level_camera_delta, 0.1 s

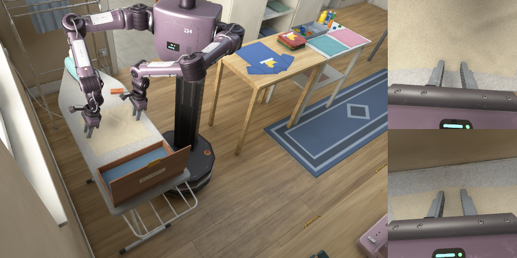R -434 1032 896, -29 94 -18, -53 0 85, 30. L -221 1031 1028, -16 98 -10, -53 0 85, 30. Base. Camera 1939, 6 73 68, 100 -8 0

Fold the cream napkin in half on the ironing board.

R499504498 L500505499 B500500500
